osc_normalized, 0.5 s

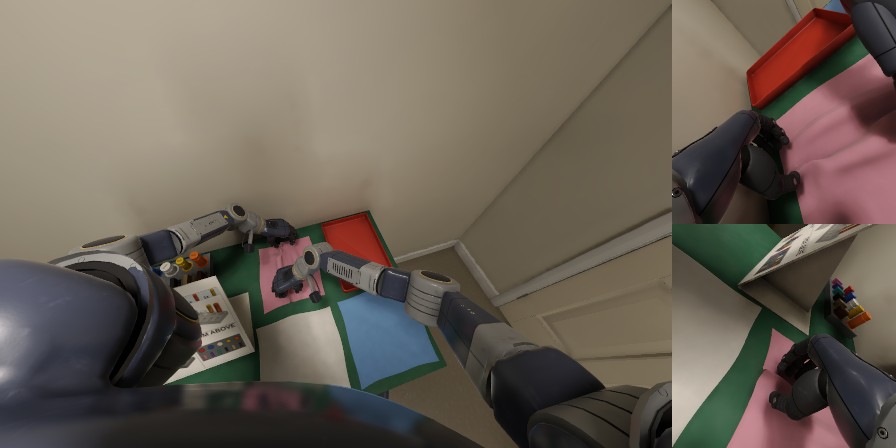R 300 219 23, 0 0 -100, -42 91 0, 30, tips 15 24 124, 21 69 125, 4 69 125, -12 70 122, -28 72 109. L 471 301 35, 0 -1 -100, -50 87 -1, 41, tips 15 -19 124, 21 -75 125, 4 -75 125, -12 -76 121, -28 -78 109. Base. Head 12 56. Camera 103 18 795, 55 12 -83, 21 -98 0

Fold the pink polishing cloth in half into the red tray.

[0.008, -0.014, -0.017, 0.000, 0.000, 0.000, 0.21, 0.000, 0.000, 0.000, 0.001, 0.007, -0.001, 0.000, 0.007, 0.000, 0.000, 0.007, 0.000, 0.001, 0.006, 0.000, 0.000, 0.000, 0.000, 0.000, 0.000, 0.000, 0.13, 0.000, 0.000, 0.000, 0.000, 0.000, 0.000, 0.000, 0.000, 0.000, 0.000, 0.000, 0.000, 0.000, 0.000, 0.000, 0.000, 0.000, 0.000, 0.000, 0.000]
